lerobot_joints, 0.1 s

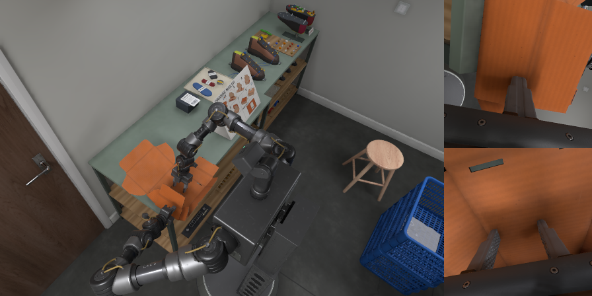R joints 88 13 -119 95 -44 -1 79, 489 -29 17, -1 30 -95, -100 -4 -1, 58. L joints 71 50 -112 120 -8 -5 -37, 415 102 64, 15 -82 -56, 1 -56 83, 0. Torso joints 743. Base. Camera -87 520 1443, 31 -52 -80, -81 -58 6
{"right_j1.pos": 88.1, "right_j2.pos": 12.6, "right_j3.pos": -118.6, "right_j4.pos": 94.9, "right_j5.pos": -43.7, "right_j6.pos": -0.9, "right_j7.pos": 78.7, "right_grip.pos": 53, "left_j1.pos": 70.5, "left_j2.pos": 50.2, "left_j3.pos": -112.3, "left_j4.pos": 119.8, "left_j5.pos": -8.5, "left_j6.pos": -4.9, "left_j7.pos": -36.6, "left_grip.pos": 0, "t1.pos": 743.3, "forward.pos": 0.0, "left.pos": 0.0, "turn_left.pos": 0.0}

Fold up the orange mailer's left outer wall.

{"right_j1.pos": 87.0, "right_j2.pos": 12.2, "right_j3.pos": -119.1, "right_j4.pos": 94.5, "right_j5.pos": -43.0, "right_j6.pos": -2.2, "right_j7.pos": 78.2, "right_grip.pos": 53, "left_j1.pos": 72.9, "left_j2.pos": 54.2, "left_j3.pos": -111.7, "left_j4.pos": 121.8, "left_j5.pos": -10.2, "left_j6.pos": -3.2, "left_j7.pos": -35.8, "left_grip.pos": 0, "t1.pos": 742.3, "forward.pos": 0.1, "left.pos": 0.0, "turn_left.pos": 0.0}
